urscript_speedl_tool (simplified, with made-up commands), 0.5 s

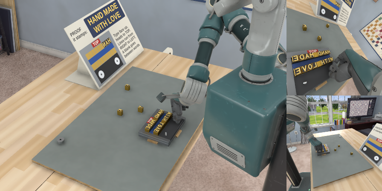R 119 834 1038, -1 100 3, -21 -3 98, 12, tips 14 27 125, 15 65 126, 6 44 74, -10 40 66, -21 39 59. Camera 885, 0 58 82, 100 0 0

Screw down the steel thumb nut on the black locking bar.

speedl(in_tool([0.002, 0.002, 0.001, 0.00, -0.06, 1.70]), a=5)
rq_move(255)
set_thumb([0.003, 0.026, -0.008])
set_index([0.004, -0.026, -0.008])
set_middle([0.000, 0.000, -0.011])
set_ring([0.000, 0.001, -0.011])
set_little([0.001, 0.000, -0.006])
